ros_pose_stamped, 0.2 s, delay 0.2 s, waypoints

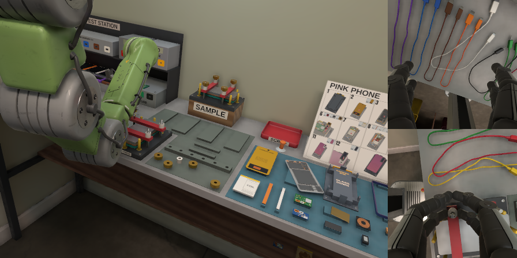R 462 70 73, -1 38 -93, 100 3 0, 0, tips 18 -6 146, 18 7 146, -18 15 146, -18 -14 146. L 496 480 146, 0 0 -100, 50 -87 0, 126, tips 18 74 147, 18 -74 147, -18 -74 147, -18 74 147. Base. Camera -122 -545 498, 77 43 -46, 54 -84 11
right_pose: {position: {x: 0.4619, y: 0.0703, z: 0.0728}, orientation: {x: -0.683, y: -0.705, z: -0.134, w: 0.137}}
right_gripper: {position: 0.0000}
right_thumb: {thumb_x: 0.0184, thumb_y: -0.0060, thumb_z: 0.1460}
right_index: {index_x: 0.0184, index_y: 0.0072, index_z: 0.1462}
right_middle: {middle_x: -0.0184, middle_y: 0.0146, middle_z: 0.1462}
right_ring: {ring_x: -0.0184, ring_y: -0.0142, ring_z: 0.1463}
left_pose: {position: {x: 0.4961, y: 0.4797, z: 0.1456}, orientation: {x: 0.966, y: 0.257, z: -0.001, w: 0.000}}
left_gripper: {position: 0.1261}
left_thumb: {thumb_x: 0.0184, thumb_y: 0.0740, thumb_z: 0.1466}
left_index: {index_x: 0.0184, index_y: -0.0741, index_z: 0.1465}
left_middle: {middle_x: -0.0184, middle_y: -0.0741, middle_z: 0.1465}
left_ring: {ring_x: -0.0184, ring_y: 0.0741, ring_z: 0.1465}
base: {forward: 0.0000, left: 0.0000, turn_left: 0.000}

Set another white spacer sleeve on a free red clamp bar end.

right_pose: {position: {x: 0.4619, y: 0.0703, z: 0.0728}, orientation: {x: -0.684, y: -0.705, z: -0.130, w: 0.135}}
right_gripper: {position: 0.0272}
right_thumb: {thumb_x: 0.0184, thumb_y: -0.0220, thumb_z: 0.1462}
right_index: {index_x: 0.0184, index_y: 0.0218, index_z: 0.1461}
right_middle: {middle_x: -0.0184, middle_y: 0.0198, middle_z: 0.1463}
right_ring: {ring_x: -0.0184, ring_y: -0.0215, ring_z: 0.1471}
left_pose: {position: {x: 0.4962, y: 0.4794, z: 0.1457}, orientation: {x: 0.967, y: 0.256, z: 0.000, w: 0.002}}
base: {forward: 0.0001, left: 0.0000, turn_left: 0.000}
